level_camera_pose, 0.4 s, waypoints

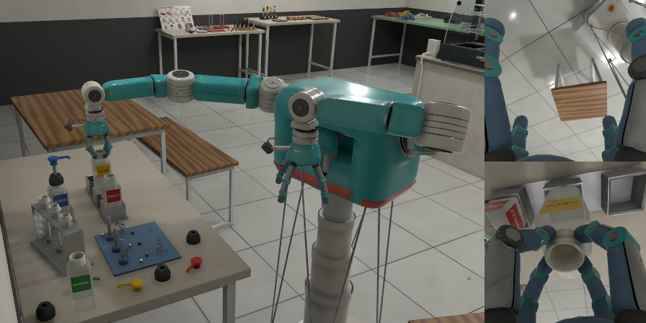R -475 634 1532, 0 100 1, 42 -1 91, 29, tips 0 -21 123, 20 0 123, 0 21 122, -22 0 122. L 155 520 1056, 0 100 -1, -70 1 72, 126, tips 0 73 123, 73 0 123, 0 -73 123, -73 0 123. Base. Camera 825, 1 39 92, 100 -2 0
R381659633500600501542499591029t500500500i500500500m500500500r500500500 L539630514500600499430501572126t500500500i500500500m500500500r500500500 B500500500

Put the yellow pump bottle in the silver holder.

R381668633500600501542499591014t500514494i480500490m500481491r519500491
